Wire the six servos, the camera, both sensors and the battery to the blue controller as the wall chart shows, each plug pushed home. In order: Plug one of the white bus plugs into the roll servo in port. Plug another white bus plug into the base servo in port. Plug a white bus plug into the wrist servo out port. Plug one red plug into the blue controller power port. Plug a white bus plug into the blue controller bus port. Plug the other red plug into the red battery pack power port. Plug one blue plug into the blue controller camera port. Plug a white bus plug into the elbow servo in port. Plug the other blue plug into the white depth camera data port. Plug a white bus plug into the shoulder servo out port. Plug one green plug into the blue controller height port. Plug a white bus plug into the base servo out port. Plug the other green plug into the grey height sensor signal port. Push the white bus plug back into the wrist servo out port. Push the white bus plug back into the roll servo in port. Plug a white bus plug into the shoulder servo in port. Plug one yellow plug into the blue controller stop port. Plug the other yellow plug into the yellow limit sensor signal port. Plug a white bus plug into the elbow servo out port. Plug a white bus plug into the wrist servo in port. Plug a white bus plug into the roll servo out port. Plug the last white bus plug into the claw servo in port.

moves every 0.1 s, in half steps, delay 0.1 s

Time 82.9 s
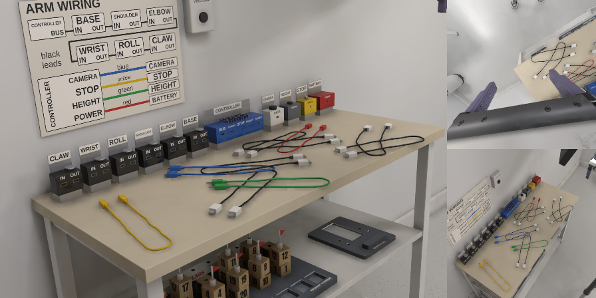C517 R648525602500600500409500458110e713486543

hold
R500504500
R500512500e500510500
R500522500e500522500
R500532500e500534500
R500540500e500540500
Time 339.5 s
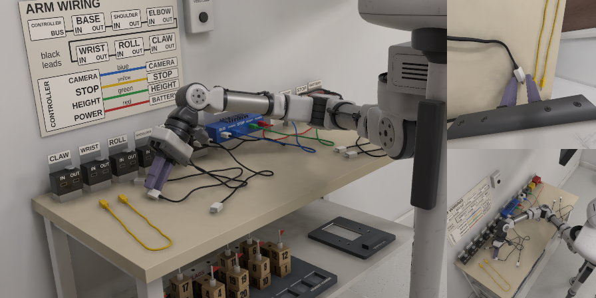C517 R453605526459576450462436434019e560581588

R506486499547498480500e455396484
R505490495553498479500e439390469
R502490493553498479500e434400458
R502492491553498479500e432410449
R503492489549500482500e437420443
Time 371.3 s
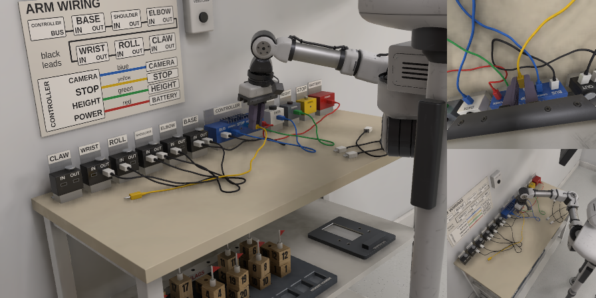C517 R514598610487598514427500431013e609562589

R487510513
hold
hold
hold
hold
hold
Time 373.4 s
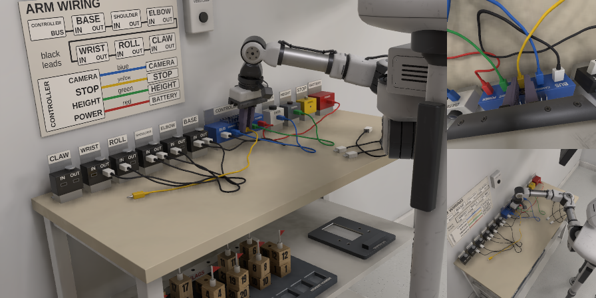C517 R508601617486598514427499431013e603564591

R502500500500500500510
R502500500500500500509
hold
hold
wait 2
R501486498
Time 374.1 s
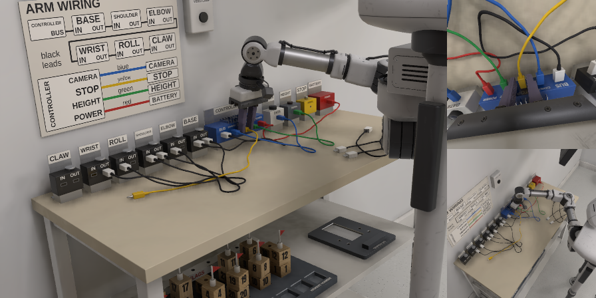C517 R508601617486598514427499431022e603564591

R505462495e501474498
R500446484500498500500
R488444466500494500500
R468458446500488500500
R450476428500480500500e462482503
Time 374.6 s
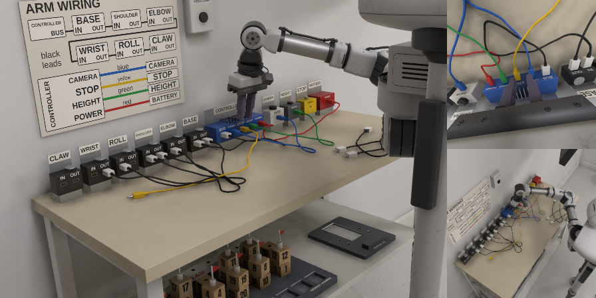C517 R507589611485598513429499429022e602558590

R439492418500472500500e456490505
R437502417500468500500e448496504
R437504417500466500500e443500503
R437504417500464500500e441500502
R437502417500462500500e434500499
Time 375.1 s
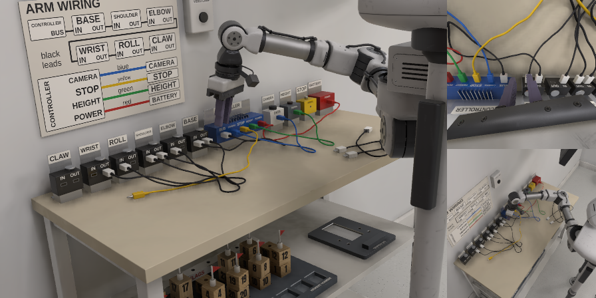C517 R490588589482598509452499412022e589556591

R437504418498460500500e434504498
R437504418498458500500e431504494
R437502418500458500500e428502491
R437502418500458500500e427500487
R437504418500458500500e422502482
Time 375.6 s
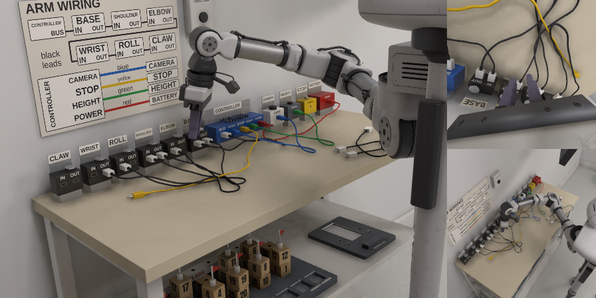C517 R473589566480598502489499401022e570556590

R437504418500460500500e425502479
R437502418500462502500e422502474
R437502418500464502500e423500469
R437504417500468500500e421500463
R440510420500472500500e425502461
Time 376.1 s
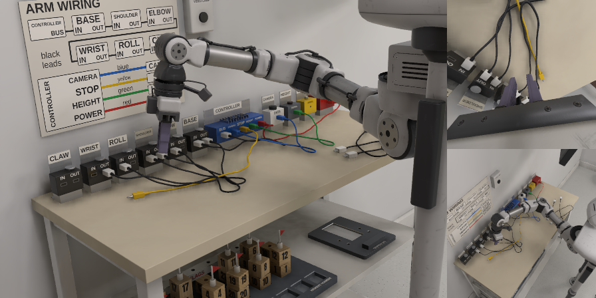C517 R456590543481598495526500403022e549556583

R445518427500476502500e435504462
R458526444500482502500
R476530469500490500500
R489526488
R497514497
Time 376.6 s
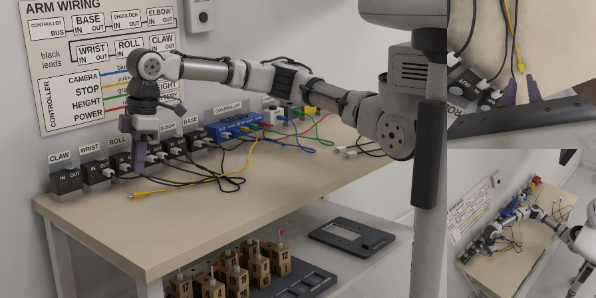C517 R445596528483598492541500409022e534558574

hold
hold
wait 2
R500518500
R500538500
R500550502
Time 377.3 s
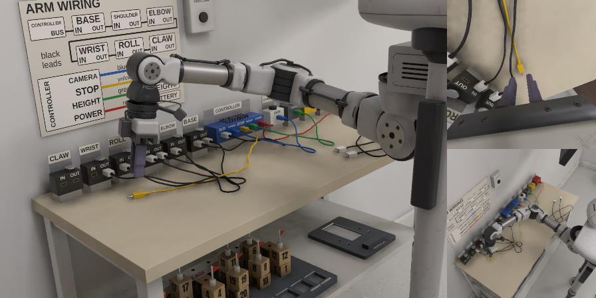C517 R445598528482598492541500409022e534560574

R500550500
R500542500e505514505
R500532500e507508504
R500514500e505506503
R502508500
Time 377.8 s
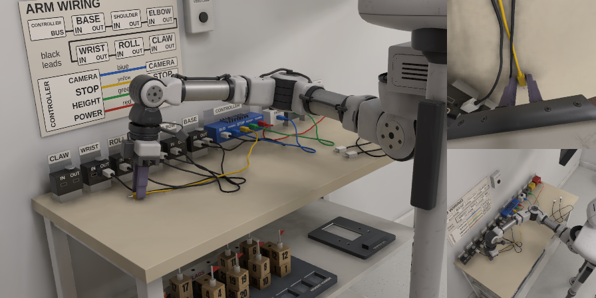C517 R445610528482598492541500409022e534565576

hold
hold
R502506500
R502504500
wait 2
R500504500498500499478
hold
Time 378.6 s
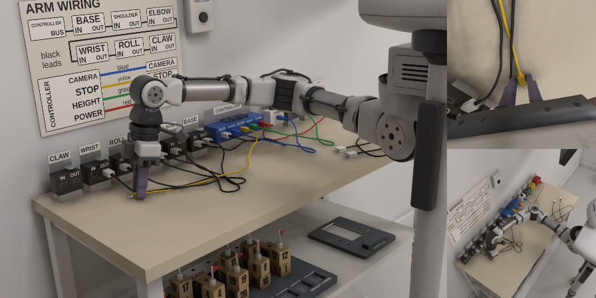C517 R445609528482598492541500409022e534566576

hold
hold
R502506500
hold
R501490498500502500500
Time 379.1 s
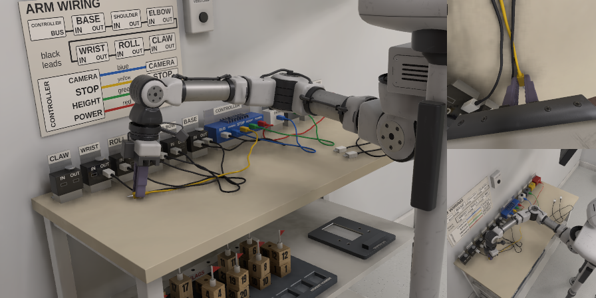C517 R445609528482598492541500409013e535566576

R503462497
R507430494500504498500
R514408490500506498500e501450494
R536420477500510500500e513450501
R564454458500512500500e526470512
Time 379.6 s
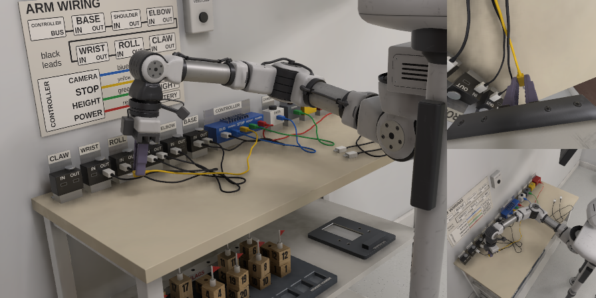C517 R448594526482598492537500407013e534559575

R581486445500512500500e531486517
R587502442500512500500e528492516
R590508445500512498500e528494516
R594506455500514498500e533492517
R596500481500516498500e547494524
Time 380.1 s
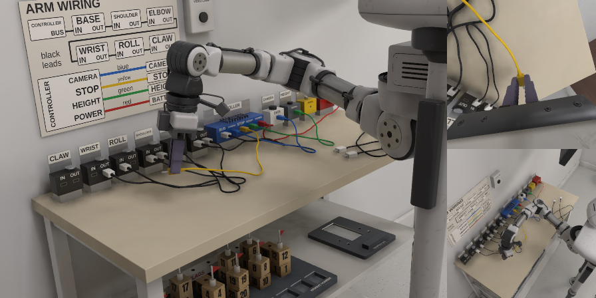C517 R471591513480598495526501403013e542554579

R594492516500516498500e570496533
R587484547498516499500e589500536
R581480563498516499500e599504534
R579478570500518498500
R579478570500518498500
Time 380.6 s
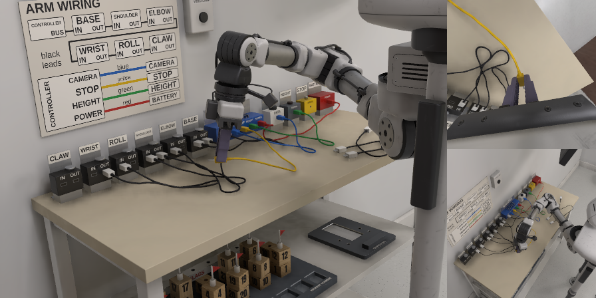C517 R495587522480598497511500401013e562553587

R577478572500518498500
R575478572500518500500e620490504
R575480572500520500500e630478493
R574482575501520498500e625490488
R567488581500520498500e624490476
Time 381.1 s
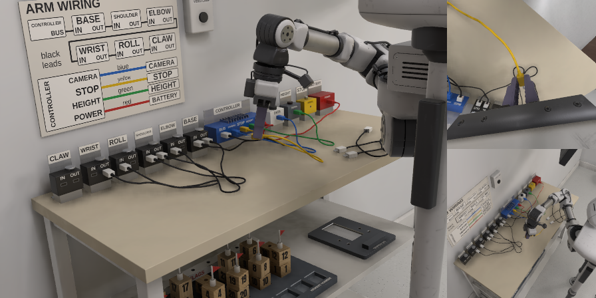C517 R515582541479598501493500400013e594553590

R560492586500520500500e610498471
R553498592500520500500e592510472
R548504595500520500500e586500465
R546506596501520498500e578494465
R546504596502518500500e557508472
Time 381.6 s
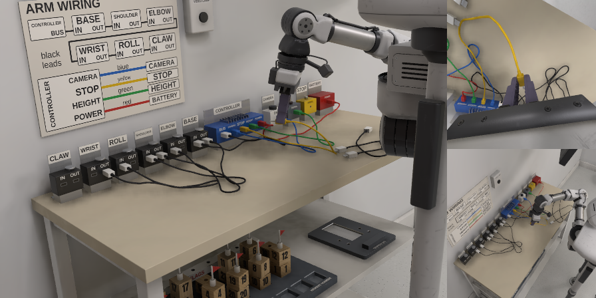C517 R530581566480598504474499403013e623553583

R544504596502518500500e547524480
R546506596500520500500e538520480
R545506594500520500500e533516482
R545506594502518500500e530496478
R544506596502518500500e529476475
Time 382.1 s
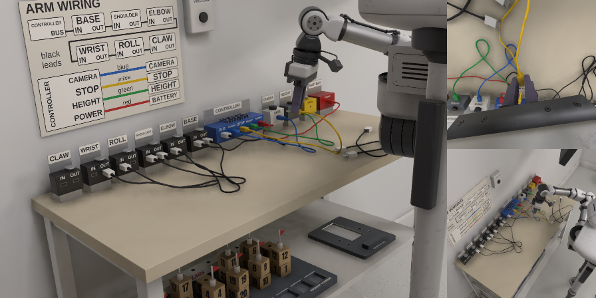C517 R542582592482598507457499410013e636558577

R544504596502518500500e519484483
R544504596502518500500e507498494
R546506596502518500500e502506500
R545508594502516500500e499506502
R543508594502516500500e493504506
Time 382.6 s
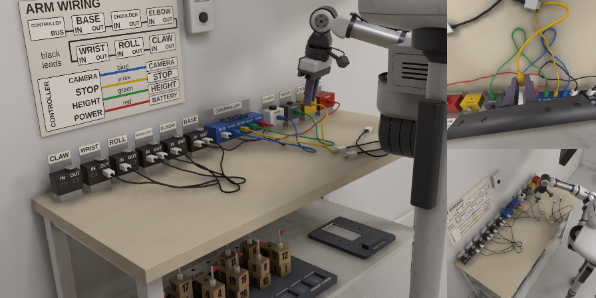C517 R554584619483598511443499418013e640556573

R542510597502516500500e488502509
R542510597500514500500e482500512
R542508597500512500500e477500516
R542508597502512500500e472500519
R539518593502512500500e468508522
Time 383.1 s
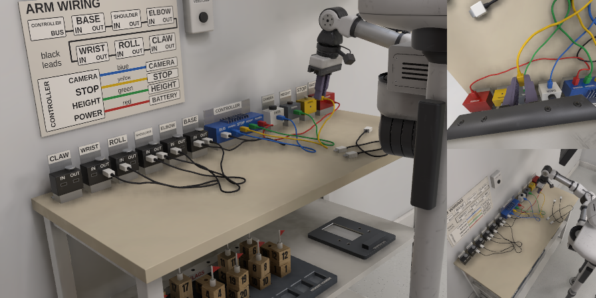C517 R566587646485598512433499426013e636556576

R534532589502510500500e466512523
R521548571502508500500
R501558545
R485550524502502500500
R479526517
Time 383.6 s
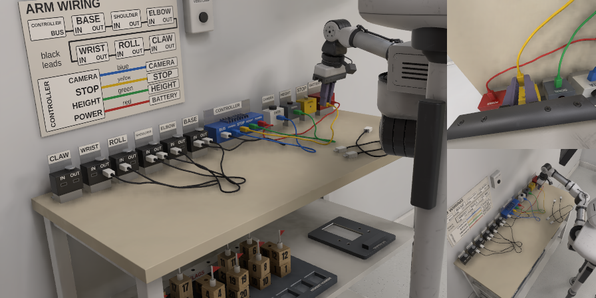C517 R572598664486598514427500431013e628561582

R484508512
R493502506
hold
hold
hold
hold
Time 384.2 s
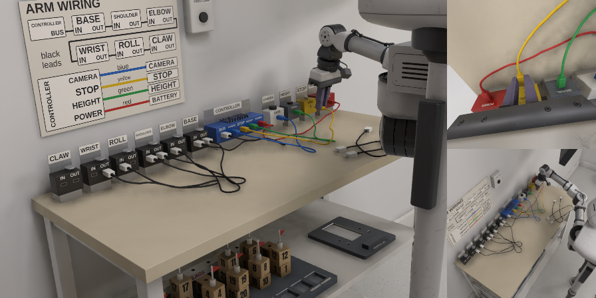C517 R570600666486598514427500431013e626563583

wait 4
R493498506
R486498512500500502500
R489500513
R492500510
R490500511
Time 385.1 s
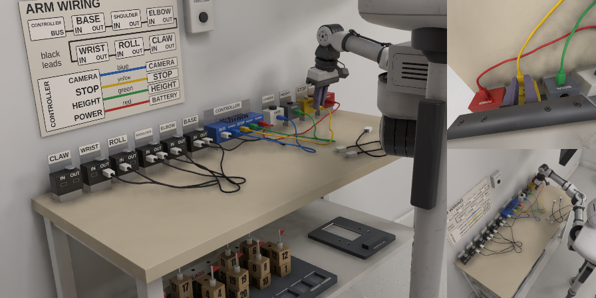C517 R568600668486598514427499431013e623563585

R487500513
R483498516
R485498516e481490507
R487498515
R489498513
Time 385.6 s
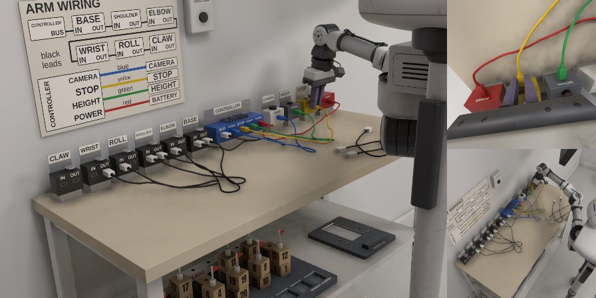C517 R566600670486598513427499431013e618562586

R497498503
R500498500
R501498498
hold
hold
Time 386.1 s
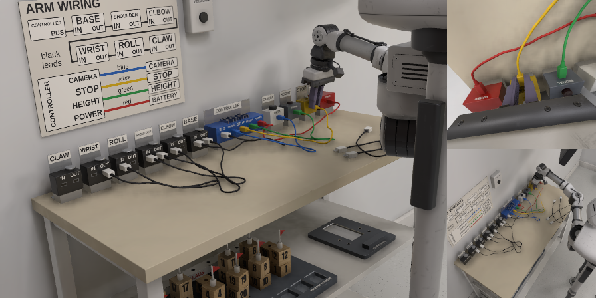C517 R565600671486598514427500432013e619562586

R500498498500500500513
hold
hold
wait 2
R502498500
R502496500
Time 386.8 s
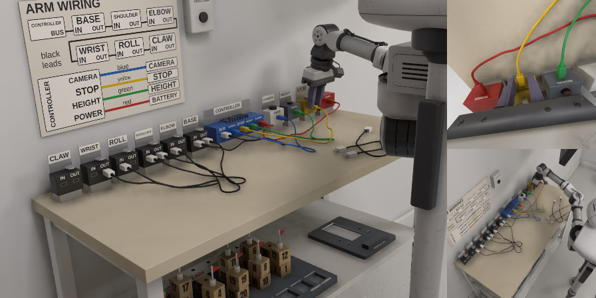C517 R565600670486598515427500432026e619562586

R505474497
R508452490
R519446477500508500500
R530456464500520500500
R543476448500538500500e566484466
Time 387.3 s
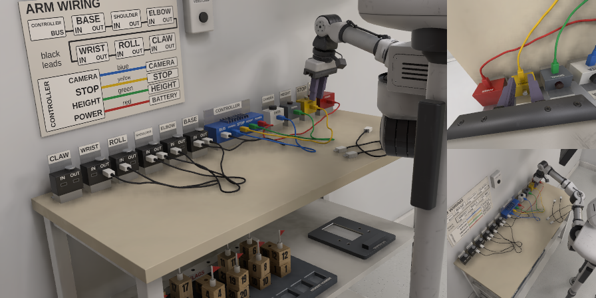C517 R567591668486598515425500433026e621558585

R552496436500556500500e578488456
R554508433498564500500e577494451
R551514438498568500500
R550516443498568499500
R550516443498568499500
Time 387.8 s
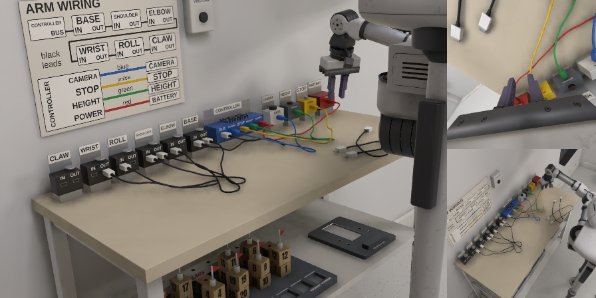C517 R581590652495598520402500478026e640555573

R549516441498568500500e542494461
R549516439498566500500e543494457
R549524441498560500500e541500457
R543532448500550500500e538508460
R529536466500532500500e523512476
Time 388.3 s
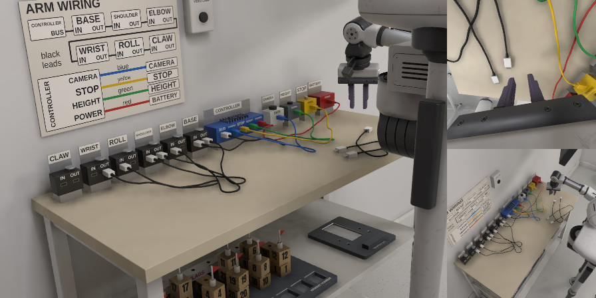C517 R595595636508598519408500539026e653555562

R514534482498514500500
R505520495498504500500
R502506500
R500500500
hold
hold
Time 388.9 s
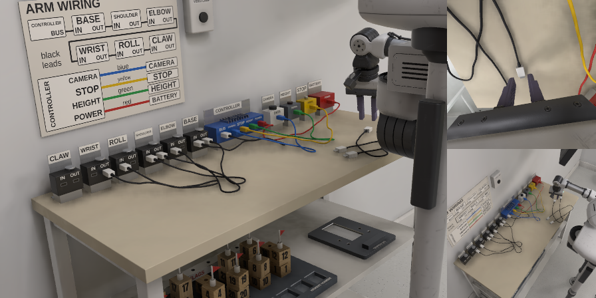C517 R599601631510598517415500553026e656558558

R500522500503502497503
R500542500507502494500
R498546499505500497500
R498534499
R500518500e500502500
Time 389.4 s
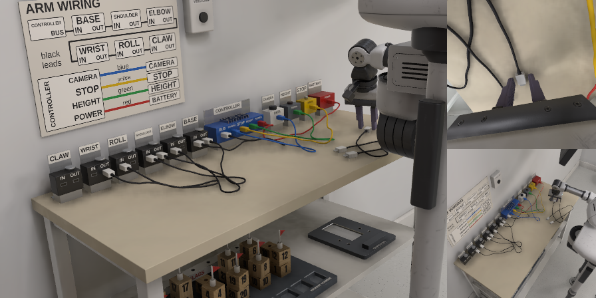C517 R598609631513597520415500553029e657561558

R500506500
hold
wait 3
R500502500500500498471
hold
R500502500500500500500
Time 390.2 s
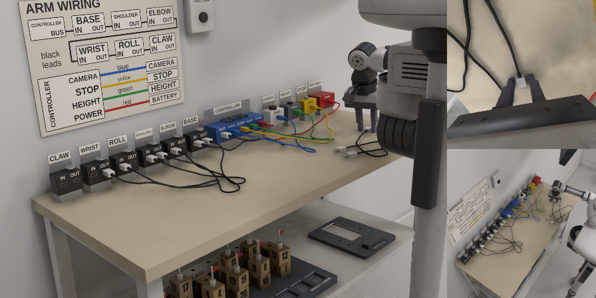C517 R598610631513597521415500553029e657561558

hold
hold
hold
R502488500
R502460501500498500500
